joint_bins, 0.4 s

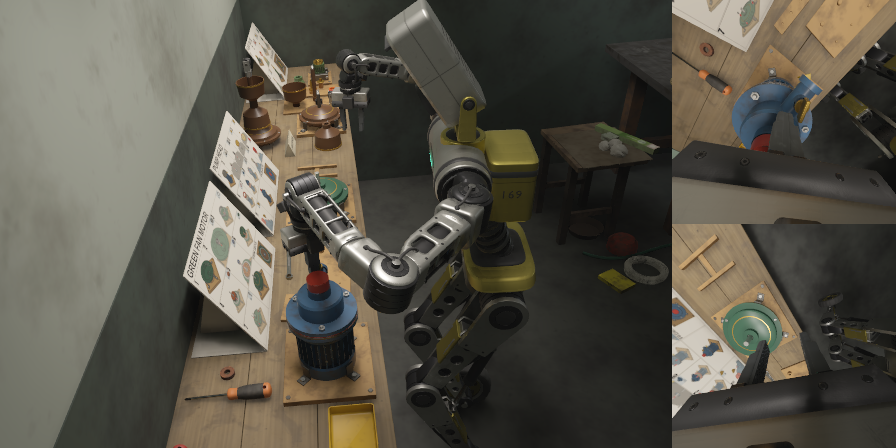R joints 100 89 -80 113 -81 109 -53, 329 -419 282, 0 0 -100, -98 19 0, 44. L joints 95 61 -81 116 98 -101 -4, 385 250 254, 0 0 -100, -86 -51 0, 0. Torso joints 393. Base. Camera 195 1229 1064, 11 -81 -57, -99 -8 -8

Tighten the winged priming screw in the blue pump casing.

128 128 128 128 128 128 128 101 127 106 128 119 126 129 141 0 128 128 128 128
